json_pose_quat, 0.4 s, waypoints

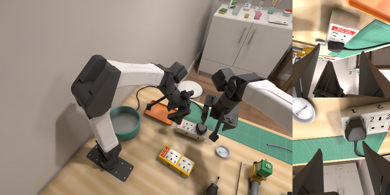R 362 -15 901, 26 7 -96, -15 99 3, 75. L 354 125 886, 13 -64 -76, 98 21 0, 75. Camera -90 40 1447, 60 35 -72, 50 -87 0
{"right": {"position": [0.362, -0.015, 0.901], "rotation": [0.134, -0.073, 0.988, 0.027], "gripper": 0.075}, "left": {"position": [0.354, 0.125, 0.886], "rotation": [0.271, 0.590, 0.728, -0.220], "gripper": 0.075}}

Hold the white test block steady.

{"left": {"position": [0.353, 0.120, 0.880], "rotation": [0.282, 0.589, 0.722, -0.231]}}
